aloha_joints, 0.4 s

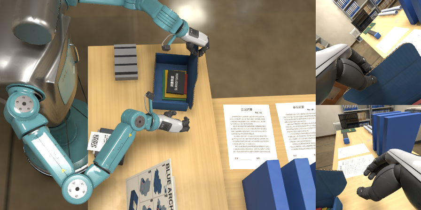R joints 75 49 -71 117 32 -62 116, 584 -128 193, 32 63 -71, 89 -46 -1, 30, tips 15 24 124, 21 69 125, 4 70 125. L joints 81 19 -50 94 29 -97 50, 627 110 270, 17 1 -99, -98 -5 -17, 0, tips 15 -39 124, 21 -51 125, 4 -52 125. Torso joints 275. Base. Camera 476 -663 1453, 2 41 -91, 99 10 6
[1.405, 0.330, -0.875, 1.637, 0.514, -1.699, 0.877, 0.00, 0.015, -0.039, 0.124, 0.021, -0.051, 0.125, 0.004, -0.052, 0.125, 1.308, 0.852, -1.240, 2.035, 0.566, -1.082, 2.024, 0.32, 0.015, 0.024, 0.124, 0.021, 0.069, 0.125, 0.004, 0.070, 0.125, 0.275, 0.000, 0.000, 0.000]

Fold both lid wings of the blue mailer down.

[1.287, 0.423, -0.940, 1.914, 0.298, -1.655, 1.007, 0.00, 0.017, -0.058, 0.116, 0.020, -0.039, 0.119, 0.005, -0.047, 0.122, 1.308, 0.850, -1.240, 2.031, 0.566, -1.081, 2.022, 0.32, 0.015, 0.024, 0.125, 0.021, 0.069, 0.125, 0.004, 0.070, 0.125, 0.275, 0.000, 0.000, 0.000]
